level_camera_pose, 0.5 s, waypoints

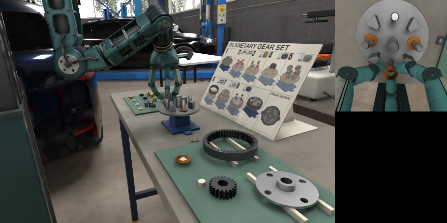R -14 203 763, 0 100 0, -12 0 -99, 20, tips 0 -19 152, 15 9 152, -16 9 152. Base. Camera 318, -2 32 95, 100 5 0
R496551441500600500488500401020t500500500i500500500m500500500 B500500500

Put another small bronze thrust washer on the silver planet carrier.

R496553440500600500488500401006t500512494i490491494m511491494
